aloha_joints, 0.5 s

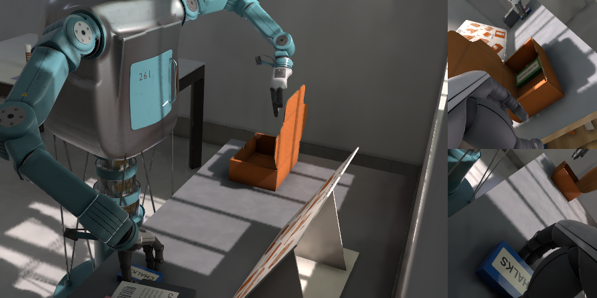R joints 35 64 -39 68 111 -76 -110, 420 -451 16, 12 1 -99, -4 100 0, 67, tips 15 6 125, 21 87 125, 4 88 125. L joints 35 94 -54 112 130 -40 -81, 366 366 112, 11 -6 -99, -34 94 -10, 18, tips 15 -24 124, 15 -69 125, 6 -44 74. Torso joints 299. Base. Camera 991 -1230 763, -41 81 -42, 88 47 5
[0.605, 1.645, -0.948, 1.958, 2.265, -0.698, -1.419, 0.18, 0.015, -0.024, 0.124, 0.015, -0.069, 0.125, 0.006, -0.044, 0.074, 0.610, 1.123, -0.678, 1.182, 1.934, -1.333, -1.928, 0.70, 0.015, 0.006, 0.125, 0.021, 0.087, 0.125, 0.004, 0.088, 0.125, 0.299, 0.000, 0.000, 0.000]

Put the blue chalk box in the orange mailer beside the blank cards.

[0.605, 1.645, -0.948, 1.958, 2.265, -0.698, -1.419, 0.18, 0.015, -0.025, 0.125, 0.015, -0.069, 0.126, 0.006, -0.043, 0.073, 0.610, 1.124, -0.678, 1.184, 1.934, -1.333, -1.927, 0.52, 0.015, 0.013, 0.125, 0.021, 0.078, 0.125, 0.004, 0.078, 0.125, 0.299, 0.000, 0.000, 0.000]
